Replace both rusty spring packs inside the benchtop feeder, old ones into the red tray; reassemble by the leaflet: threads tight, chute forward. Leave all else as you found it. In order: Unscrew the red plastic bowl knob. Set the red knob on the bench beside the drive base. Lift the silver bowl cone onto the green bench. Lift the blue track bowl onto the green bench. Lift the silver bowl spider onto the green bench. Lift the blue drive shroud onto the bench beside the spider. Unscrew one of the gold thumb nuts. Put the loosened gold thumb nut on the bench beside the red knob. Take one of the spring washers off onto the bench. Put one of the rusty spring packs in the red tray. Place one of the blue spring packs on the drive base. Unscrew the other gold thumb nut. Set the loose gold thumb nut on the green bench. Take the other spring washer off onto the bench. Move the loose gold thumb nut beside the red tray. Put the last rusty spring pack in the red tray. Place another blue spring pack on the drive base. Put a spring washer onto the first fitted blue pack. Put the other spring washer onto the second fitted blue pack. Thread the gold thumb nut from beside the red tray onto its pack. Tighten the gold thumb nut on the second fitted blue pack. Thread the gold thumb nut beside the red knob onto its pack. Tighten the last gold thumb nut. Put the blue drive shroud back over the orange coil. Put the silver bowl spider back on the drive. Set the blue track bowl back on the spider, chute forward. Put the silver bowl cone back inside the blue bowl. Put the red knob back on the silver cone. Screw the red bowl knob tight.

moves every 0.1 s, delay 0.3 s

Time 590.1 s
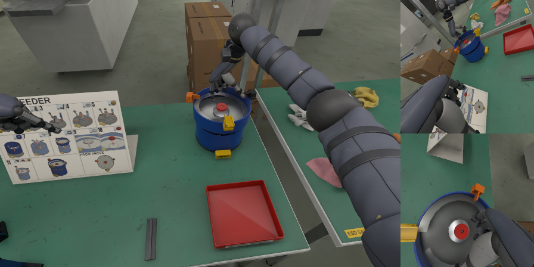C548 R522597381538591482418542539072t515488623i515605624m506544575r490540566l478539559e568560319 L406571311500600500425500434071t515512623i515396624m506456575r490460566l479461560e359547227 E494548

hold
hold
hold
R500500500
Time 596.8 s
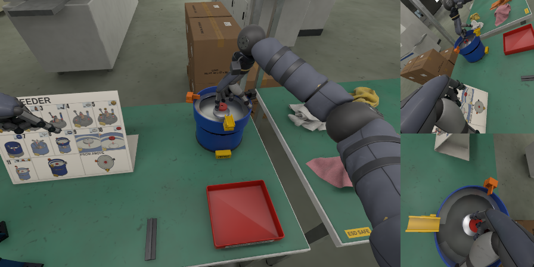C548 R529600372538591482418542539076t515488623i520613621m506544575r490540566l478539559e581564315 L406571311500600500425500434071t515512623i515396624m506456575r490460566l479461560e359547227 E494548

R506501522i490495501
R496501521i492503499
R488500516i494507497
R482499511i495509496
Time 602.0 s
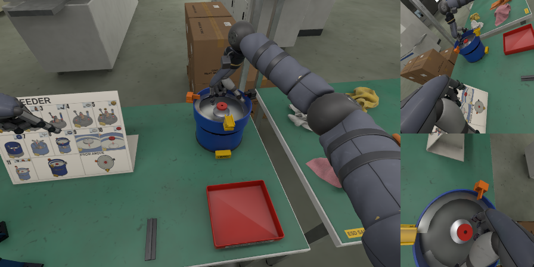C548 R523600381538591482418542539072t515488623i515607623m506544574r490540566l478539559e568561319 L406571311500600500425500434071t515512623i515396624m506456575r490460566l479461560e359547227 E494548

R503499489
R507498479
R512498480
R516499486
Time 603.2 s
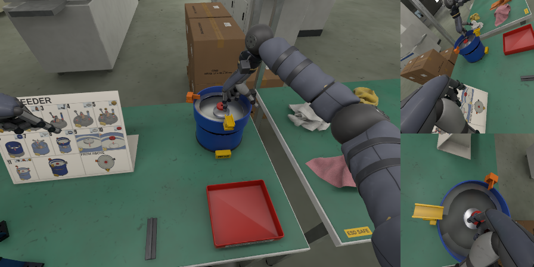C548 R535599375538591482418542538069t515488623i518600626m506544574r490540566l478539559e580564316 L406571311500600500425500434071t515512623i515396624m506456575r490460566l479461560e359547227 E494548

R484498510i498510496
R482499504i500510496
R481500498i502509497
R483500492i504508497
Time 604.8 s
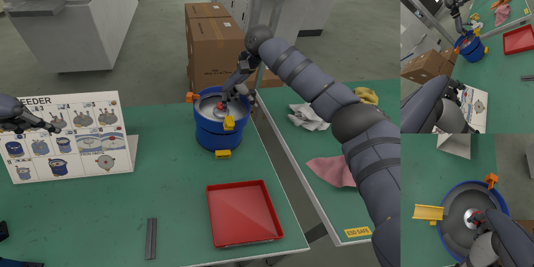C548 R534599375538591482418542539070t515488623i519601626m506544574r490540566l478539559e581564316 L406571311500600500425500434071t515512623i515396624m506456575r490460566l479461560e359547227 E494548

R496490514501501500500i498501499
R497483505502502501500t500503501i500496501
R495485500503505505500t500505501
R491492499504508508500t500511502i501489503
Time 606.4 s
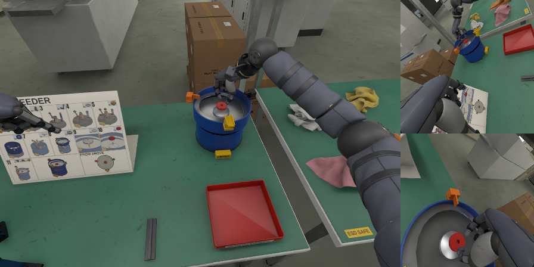C548 R519600383500600500436500577017t516524624i517568624m506543573r490540565l478539559e587574310 L406571311500600500425500434071t515512623i515396624m506456575r490460566l479461560e359547227 E494548

R501501500
R501507500500500499500
R500512499
R500512499
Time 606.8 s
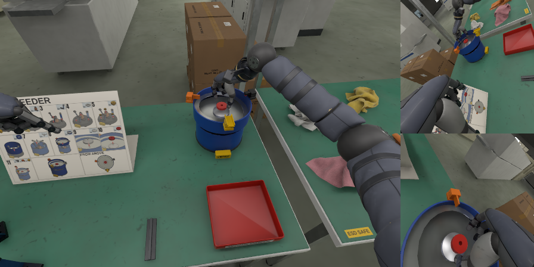C548 R519600383499600500436499577035t515513624i515581625m506543574r490540566l478539559e588574309 L406571311500600500425500434071t515512623i515396624m506456575r490460566l479461560e359547227 E494548

R500509499
hold
R500501500
Rt500505500i500496500
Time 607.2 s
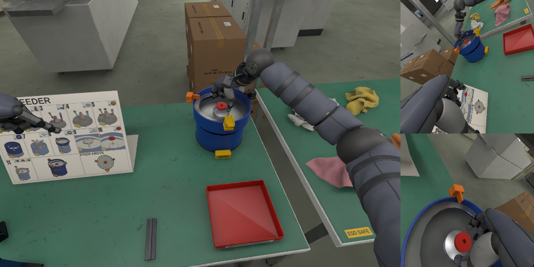C548 R519605383500600500436500577035t515513624i515581625m506543574r490540566l478539559e588576309 L406571310500600500425500434071t515512623i515396624m506456575r490460566l479461560e359547226 E494548

Ri500495500
Rt500505500i500495500
Rt500504500i500495500
Rt500504500i500495500
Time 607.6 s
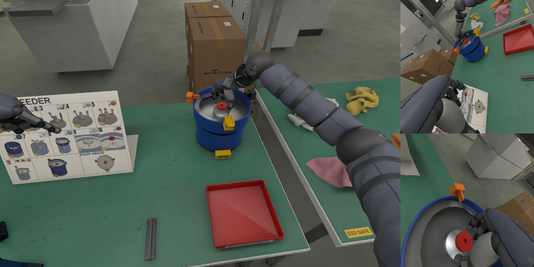C548 R519605383500600500436500577030t515516624i515578625m506543574r490540566l478539559e588576309 L406571311500600500425500434071t515512623i515396624m506456575r490460566l479461560e359547226 E494548

Rt500504500i500495500
Rt500504500i500495500
Rt500504500i500495500
Rt500503499i500497499
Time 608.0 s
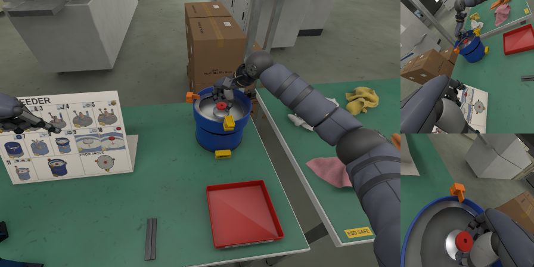C548 R519605383500600500436500577022t516521625i515572625m506543574r490540566l478539559e588576309 L406571311500600500425500434071t515512623i515396624m506456575r490460566l479461560e359547226 E494548

Rt500512497i501489497m500500498r500500498l501500498
Rt501520495i502481495m500500497r500500497
Rt502523494i503478494m500500497l501501497
Ri503478494m500500497r500500497
R500500500500499500500m500500497r500500497l501500498
R500500500500494500500t502523494m500500497l500500498
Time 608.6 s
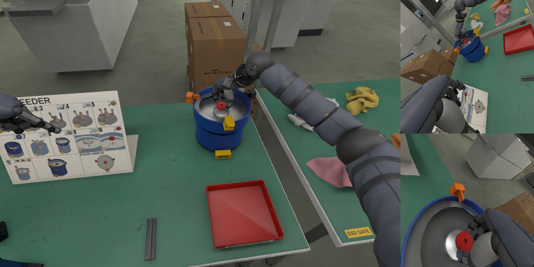C548 R519605383500600500436500577019t515523624i515570625m506544572r490540564l479539557e588576309 L406571310500600500425500434071t515512623i515396624m506456575r490460566l479461560e359547226 E494548

R500499500500487500500m500500497r500500497l500500498
R500499500500484500500
R500499500500484500500m500500497r500501497l500501498
R500500500500484500500
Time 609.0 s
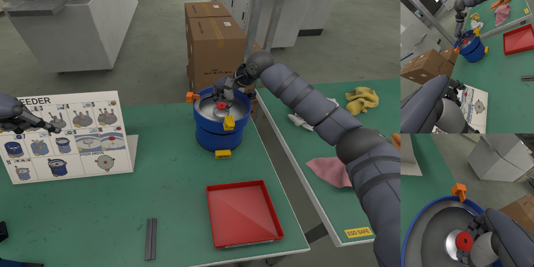C548 R519605383500600500429500571019t515523624i515570625m506544568r490540561l479540555e587576309 L406571311500600500425500434071t515512623i515396624m506456575r490460566l479461560e359547227 E494548

R500500499500484500500m500500497r500501498l500501498
R500500499500484500500
R500499500500484500500
R500499500499483500500t502522494m500501499r500501499l500501499
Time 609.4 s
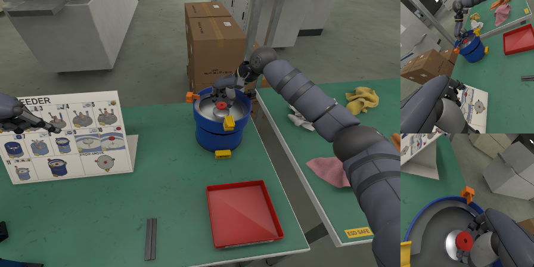C548 R519605383500600500414500552019t515523624i515570625m506544565r490541558l478541553e585575310 L406571310500600500425500434071t515512623i515396624m506456575r490460566l479461560e359547226 E494548

R500499500499485500500
R500499500500491500500
R500497500m500501499r499501499
R501496500
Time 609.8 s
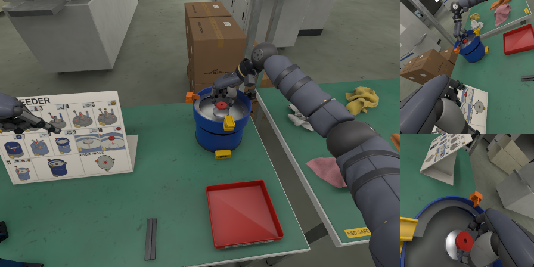C548 R519605383500600500405501530019t515523624i515570625m506544563r490542557l478542551e581573312 L406571310500600500425500434071t515512623i515396624m506456575r490460566l479461560e359547226 E494548

R501496500500500500500
hold
hold
hold
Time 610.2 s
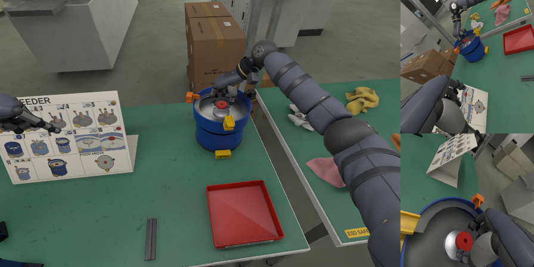C548 R519604383500600500404500527020t515523624i515570625m506545562r490542556l478542551e581573313 L406571311500600500425500434071t515512623i515396624m506456575r490460566l479461560e359547227 E494548

R500495500
R500489499
R503481496
R508477491
R517475481e525492492
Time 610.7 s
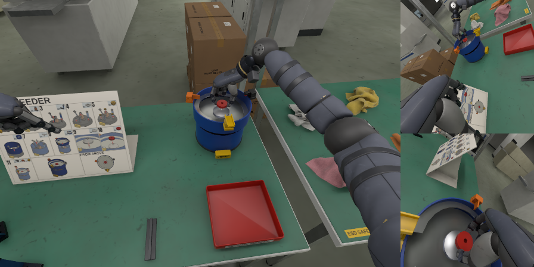C548 R519601383500600500404500527020t515523624i515570625m506545562r490542556l478542551e581572313 L406571310500600500425500434071t515512623i515396624m506456575r490460566l479461560e359547226 E494548

R526478470
R533486462
R535495458
R535507458
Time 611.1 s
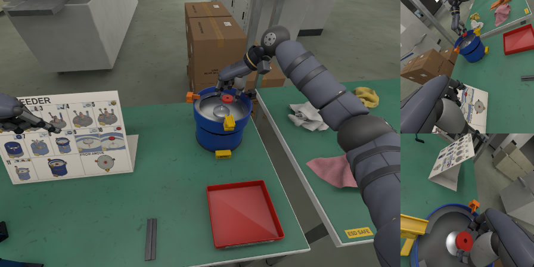C548 R526592375501600501404501527020t515523624i515570625m506545562r490542556l478542551e591569310 L406572310500600500425500434071t515512623i515396624m506456575r490460566l479461560e359547226 E494548

R533518460
R530529464
R526538469
R521545476
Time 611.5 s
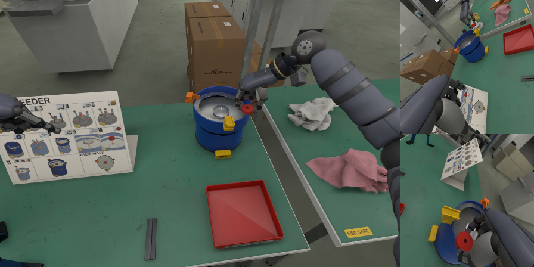C548 R540594358501600501404500527020t515523624i515570625m506545562r490542556l478542551e609572295 L406571311500600500425500434071t515512623i515396624m506456575r490460566l479461560e359547226 E494548

R516549481
R511552486
R508554490e506509483
R505552494e501510490
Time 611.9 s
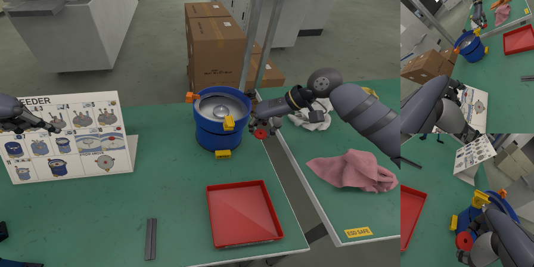C548 R549612347500600500404500527020t515523624i515570625m506545562r490542556l478542551e619576281 L406571311500600500425500434071t515512623i515396624m506456575r490460566l479461560e359547227 E494548

R503548496
R501540498
R501531499500500500500
R500522500
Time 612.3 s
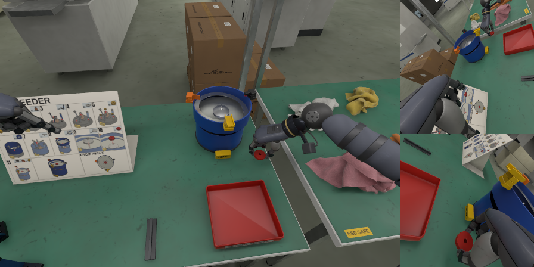C548 R552634344500600500404500527020t515523624i515570625m506545562r490542556l478542551e620581275 L406571311500600500425500434071t515512623i515396624m506456575r490460566l479461560e359547226 E494548

R500516500t501517496i502483496
R500508500t501506499i501494499
R500501499t500499500i500501500
Rt500498500i500502500
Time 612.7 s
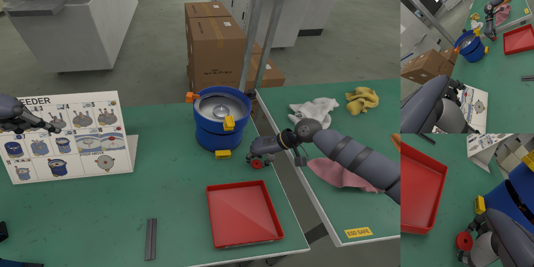C548 R552645344500600500404500527020t515523624i515570625m506545562r490542556l478542551e618585275 L406571310500600500425500434071t515512623i515396624m506456575r490460566l479461560e359547226 E494548

R500498500t500497500i500503500
R500492500t500496500i500504500
R500484500t500491500i500508500m500499505r500500503l501498503
R500476500t500493500m500498507r500499504l500499503
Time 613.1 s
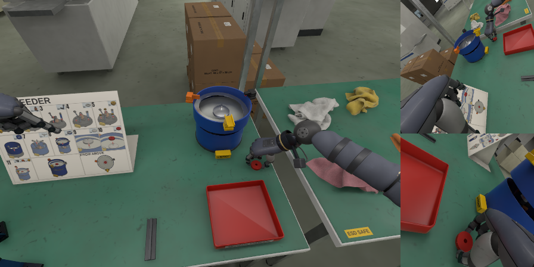C548 R552645343500600500404500527024t515520624i515573625m506545562r490542556l478542551e618585274 L406571311500600500425500434071t515512623i515396624m506456575r490460566l479461560e359547226 E494548

R500472500m500499508r500498507l500499504
R500481500m500500506r500500504l500499502
Rm500500505r500500504l501498504
Rr500500502l501499504
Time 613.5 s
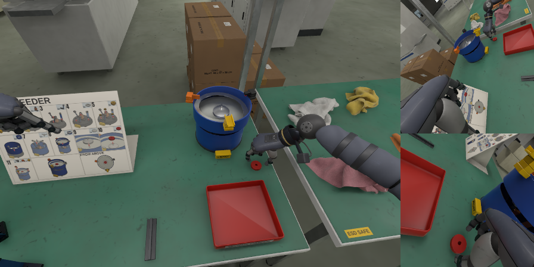C548 R552636343500600500404500527034t515513624i515581625m506544569r490541560l478541554e620582275 L406571311500600500425500434071t515512623i515396624m506456575r490460566l479461560e359547226 E494548

Rr500500502
R500497500r500500502
R500483500
R499468501t500499500i500501500r500499501
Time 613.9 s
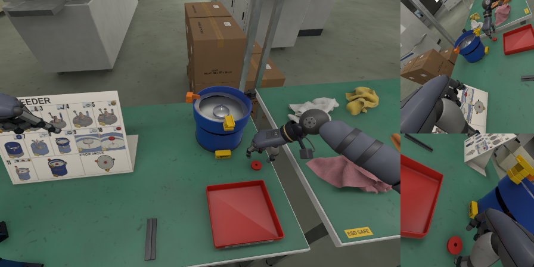C548 R552635343500600500404500527035t515512624i515581625m506544574r490541564l478539559e620582275 L406571310500600500425500434071t515512623i515396624m506456575r490460566l479461560e359547226 E494548

R498456503
R495448505t500498500i500502500
R492446509
R489447513t500496500i500504500
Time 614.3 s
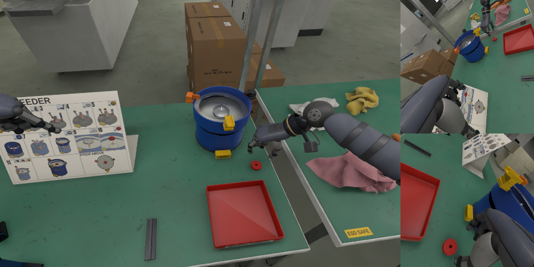C548 R552623344500600500404500527036t515512624i515581625m506544574r490540566l478539559e621578276 L406571311500600500425500434071t515512623i515396624m506456575r490460566l479461560e359547226 E494548

R484451520t500497500e482491531
R478458526500499500500t500497500i500504500e476490536
R472469533t500495500i500505500
R468481538500499500500t500496500
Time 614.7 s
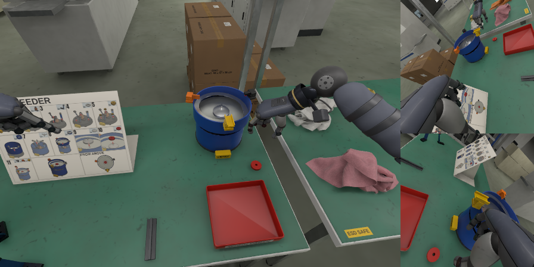C548 R547600350500600500404500527041t515509624i515585625m506544574r490540566l478539559e616574286 L406571311500600500425500434071t515512623i515396624m506456575r490460566l479461560e359547227 E494548

R465495541t500493500i500506500
R465507541501499500500
R467518540501499501500t500497500
R470525536
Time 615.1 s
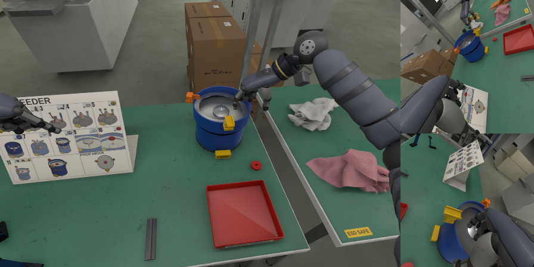C548 R534591365500600499403500525048t515504624i515590625m506544574r490540566l478539559e600571303 L406572310500600500425500434071t515512623i515396624m506456575r490460566l479461560e359547226 E494548

R476528528
R484526519
R493517510
R499507503501500500500
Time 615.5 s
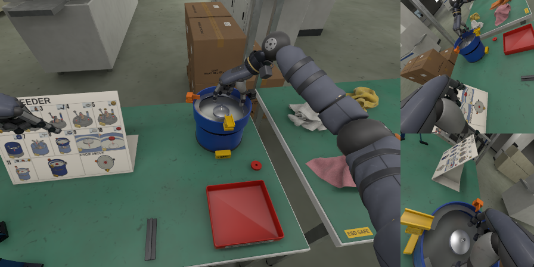C548 R521600380499600499403500524053t515501624i515593625m506544574r490540566l478539559e583572312 L406572310500600500425500434071t515512623i515396624m506456575r490460566l479461560e359547226 E494548

hold
hold
R500509500
R499518500501500499500
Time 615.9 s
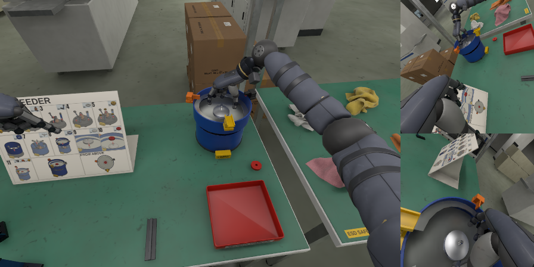C548 R519604383499600500403500524053t515501624i515593625m506544574r490540566l478539559e580573313 L406572311500600500425500434071t515512623i515396624m506456575r490460566l479461560e359547226 E494548

R499520500
R500515500
R500508500
R500502500
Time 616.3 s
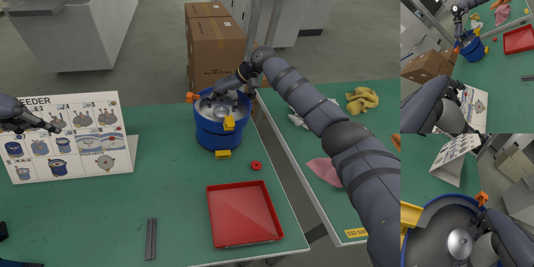C548 R519610383500600500403500524053t515501624i515593625m506544574r490540566l478539559e580576312 L406572310500600500425500434071t515512623i515396624m506456575r490460566l479461560e359547226 E494548

hold
Rt500504500i500496500
Rt500505500i500495500
hold
Rt500505500i500495500
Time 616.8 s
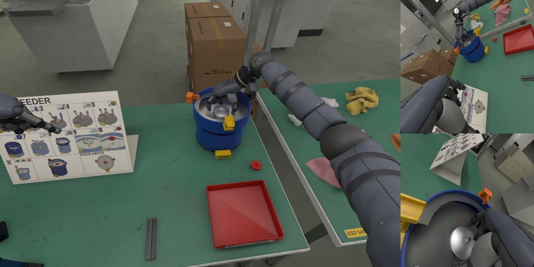C548 R519612383500600501403500524050t515503624i515591625m506544574r490540566l478539559e580576312 L406572311500600500425500434071t515512623i515396624m506456575r490460566l479461560e359547227 E494548

Rt500505500i500495500
Rt500505500i500494500
Rt500505500i501494500
Rt500505500i501494500
Rt500505500i500494500
Rt500499500i500494500
Rt500499500i500494500
Rt501505500
Rt501514499i501489499m500500497r500500497l501500498
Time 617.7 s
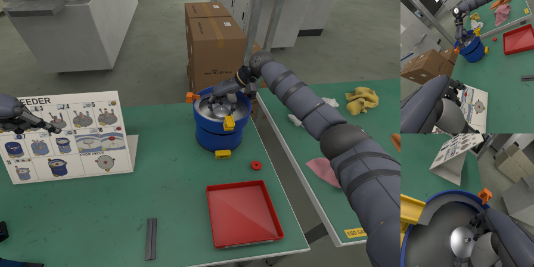C548 R519612383500600501403500524039t515509624i515583625m506544574r490540566l478539559e580576312 L406572311500600500425500434071t515512623i515396624m506456575r490460566l479461560e359547227 E494548

R501497500t501520498i502483498
R501491500m500500497r500500497l501500497
R500481500t501519498i502481498m500500497r500500497
R499472499m500500497l501500498
R496467498500501500500m500500497r500500497l500500498e502483505
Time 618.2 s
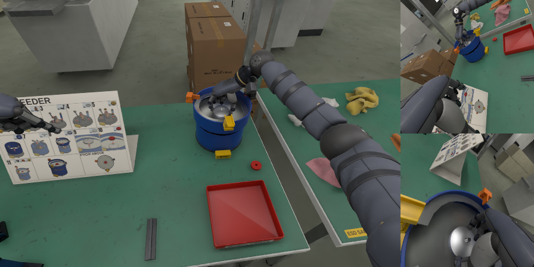C548 R519610383500600500403500524037t515511624i515582625m506544571r490540563l479539557e580576312 L406572310500600500425500434071t515512623i515396624m506456575r490460566l479461560e359547226 E494548

R491465497500504500500
R478462495500510500500m500500497r500501497l500500498
R463460492500515500500
R450465489500520500500m500500497r500501497l500501498
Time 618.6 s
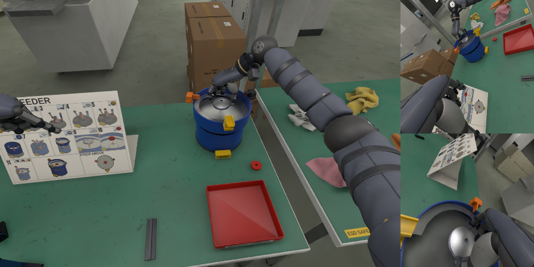C548 R517597383500600501404500527037t515511624i515581625m506544568r490540560l479539554e580569314 L406571310500600500425500434071t515512623i515396624m506456575r490460566l479461560e359547226 E494548

R442475487500524500500
R439494486500526501500m500501498r500501498
R441511487500526501500l500501499
R449531489500523500500
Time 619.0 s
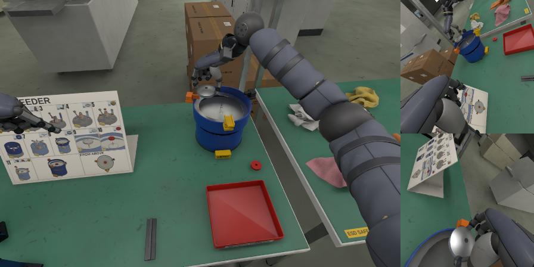C548 R497583378501600500415501553037t515511624i515581625m506544564r490541557l478540552e572564318 L406571311500600500425500434071t515512623i515396624m506456575r490460566l479461560e359547227 E494548

R458545491500518500500m500501499r500502499l500501499
R469556493500514501500e479523495
R478561495501510501500
R485563497501507500500
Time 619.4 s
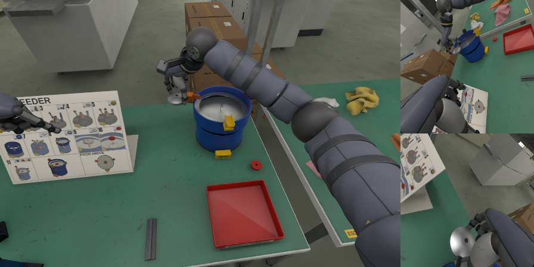C548 R475595374501600500437500578037t515511624i515581625m506545563r490542556l478541551e558569319 L406571310500600500425500434071t515512623i515396624m506456575r490460566l479461560e359547226 E494548

R490564497500505500500
R494561498
R497556499500502500500
R499545500
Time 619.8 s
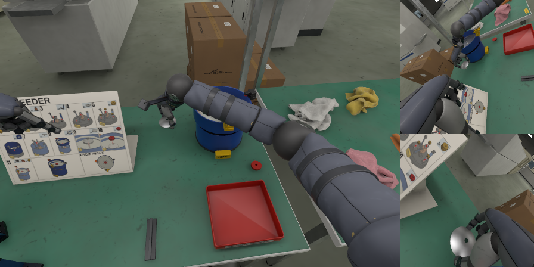C548 R467621372500600500447500585038t515511624i515581625m506545563r490543556l478542551e551581315 L406572310500600500425500434071t515512623i515396624m506456575r490460566l479461560e359547226 E494548

R501535500
R501525500
R500517499t501515499i501486499e499504497
Rt500506500i500494500
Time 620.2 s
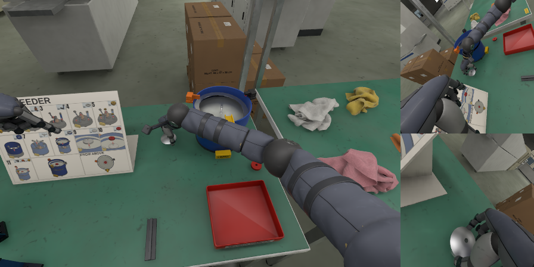C548 R466642372500600500448500586038t515511624i515581625m506545563r490543556l478542551e548589310 L406572310500600500425500434071t515512623i515396624m506456575r490460566l479461560e359547226 E494548

Rt500499500i500501500
Rt500498500i500502500
R501499501t500497500i500503500
R501493500t500496500i500504500
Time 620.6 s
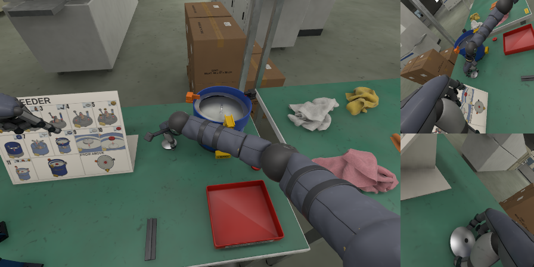C548 R466646372500600500448500585040t515509624i515583626m506545563r490543556l478542551e548590310 L406572311500600500425500434071t515512623i515396624m506456575r490460566l479461560e359547226 E494548

R501485500t500490500i500511500m500499505r500499502l500499501
R500476500t500492500m500499506r500498506l501498505
R500472500m500500506r500498504l501499504
R500480500m500500506r500498507l501499503
R500492500m500499505l501498503
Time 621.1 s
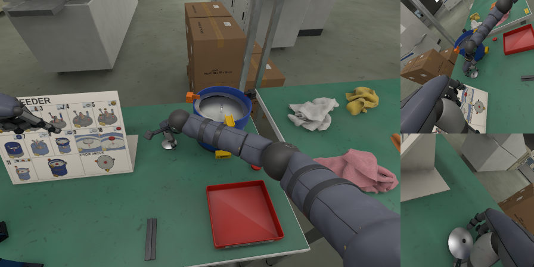C548 R466642372500600500448500586050t515502625i515591626m506545565r490543557l478541551e549588311 L406572310500600500425500434071t515512623i515396624m506456575r490460566l479461560e359547226 E494548

R500499500500500500500m500499504r500499505
Rl500499502
Rm500500501l500500501
Rm500500501l500501501 Li501498499m500500503
